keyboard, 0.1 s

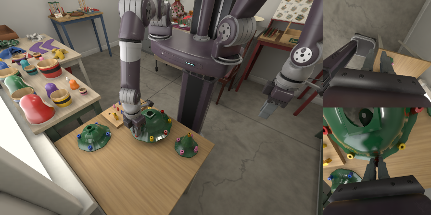R -112 566 408, 0 100 0, 77 0 -63, 13. L 381 378 363, -1 100 1, -57 0 -82, 22. Base. Camera 1429, 1 70 71, 100 -1 0

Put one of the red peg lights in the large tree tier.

R> z9
